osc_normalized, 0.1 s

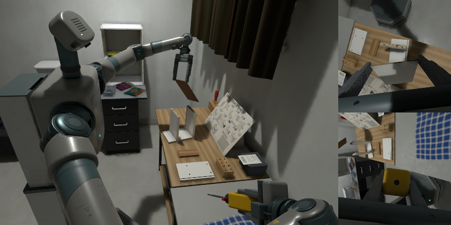R 569 -407 395, 0 72 -69, -15 -69 -71, 42. L 579 530 408, -16 -31 -94, -46 86 -21, 119. Base. Camera 272 -763 909, 16 85 -50, 99 -16 4

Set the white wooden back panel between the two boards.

[0.000, 0.000, 0.000, 0.000, 0.000, 0.000, 0.50, -0.002, 0.001, 0.000, 0.007, -0.011, -0.037, -0.70, 0.000, 0.000, 0.000]
